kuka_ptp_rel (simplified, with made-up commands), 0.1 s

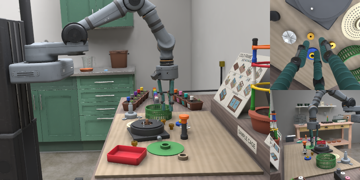R joints 5 -17 55 96 -9 32 -85, 611 69 116, 2 0 -100, -100 1 -2, 29. Torso joints 883. Base. Camera 514 -1223 439, -4 98 -18, 100 4 -4

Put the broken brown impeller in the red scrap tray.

PTP_REL {A1 1.75, A2 -0.72, A3 -2.24, A4 6.13, A5 1.13, A6 -4.53, A7 0.20}
GRIP(28.6)
